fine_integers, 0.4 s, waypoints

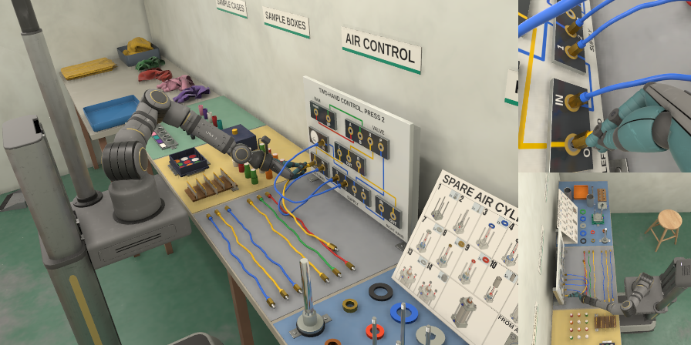R 617 24 86, 99 7 -8, 0 -76 -65, 0, tips 9 42 104, 17 37 104, 2 43 107. Base. Camera -82 -1285 881, 33 81 -48, 89 -44 -12
61693,2430,8631,-18993,6246,-16998,0,916,4236,10353,1737,3721,10376,223,4316,10694,0,0,0

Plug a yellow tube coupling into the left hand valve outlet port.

61205,2381,8790,-18938,6228,-17047,0,1321,4615,10260,1717,3545,10284,367,3665,10394,5,9,3
